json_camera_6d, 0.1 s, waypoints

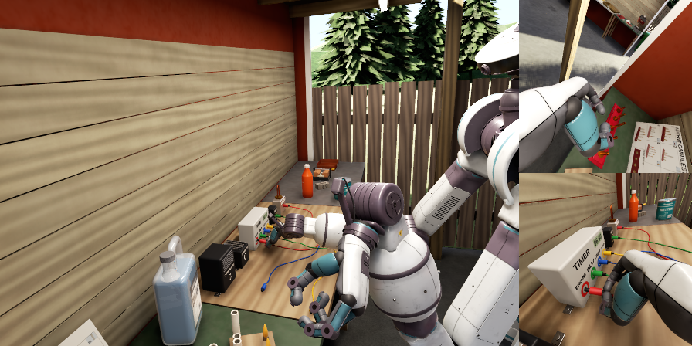R 38 324 1609, -56 72 42, 32 -28 90, 0, tips 24 45 134, 28 66 136, 9 54 83. L 62 240 597, -80 58 14, -28 -57 77, 10, tips 24 -37 133, 26 -80 135, 9 -54 92. Base. Camera 1599, -7 -96 -28
{"right": {"position": [0.038, 0.324, 1.609], "rotation": [-0.766, -0.638, 0.073, 0.322, -0.282, 0.904], "gripper": 0.000, "thumb": [0.024, 0.045, 0.134], "index": [0.028, 0.066, 0.136], "middle": [0.009, 0.054, 0.083]}, "left": {"position": [0.062, 0.240, 0.597], "rotation": [-0.527, -0.583, -0.618, -0.280, -0.567, 0.774], "gripper": 0.010, "thumb": [0.024, -0.037, 0.133], "index": [0.026, -0.080, 0.135], "middle": [0.009, -0.054, 0.092]}, "base": [0.000, 0.000, 0.000]}

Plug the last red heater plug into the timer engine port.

{"right": {"position": [0.037, 0.328, 1.613], "rotation": [-0.766, -0.639, 0.073, 0.321, -0.282, 0.904], "gripper": 0.000, "thumb": [0.024, 0.050, 0.132], "index": [0.028, 0.063, 0.134], "middle": [0.009, 0.054, 0.083]}, "left": {"position": [0.062, 0.240, 0.597], "rotation": [-0.538, -0.581, -0.611, -0.276, -0.563, 0.779], "gripper": 0.010, "thumb": [0.024, -0.036, 0.134], "index": [0.026, -0.080, 0.135], "middle": [0.009, -0.054, 0.092]}, "base": [0.000, 0.000, -0.001]}
